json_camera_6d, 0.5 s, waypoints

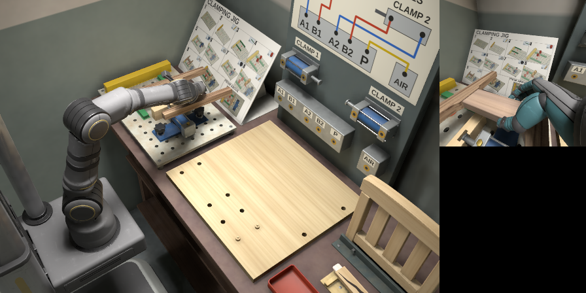R -100 -177 1465, -35 18 92, 83 -40 39, 38, tips 14 13 105, 18 63 106, 3 63 105. Base. Camera 1078, 0 -70 -71
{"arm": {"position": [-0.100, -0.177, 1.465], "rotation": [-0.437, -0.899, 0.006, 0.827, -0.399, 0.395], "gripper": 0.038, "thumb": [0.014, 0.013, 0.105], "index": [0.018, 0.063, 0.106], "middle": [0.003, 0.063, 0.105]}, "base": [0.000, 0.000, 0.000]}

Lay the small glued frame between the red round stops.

{"arm": {"position": [-0.229, -0.245, 1.555], "rotation": [-0.453, -0.891, 0.023, 0.822, -0.407, 0.398], "gripper": 0.023, "thumb": [0.017, 0.053, 0.090], "index": [0.017, 0.041, 0.099], "middle": [0.004, 0.049, 0.101]}, "base": [0.000, 0.000, 0.000]}
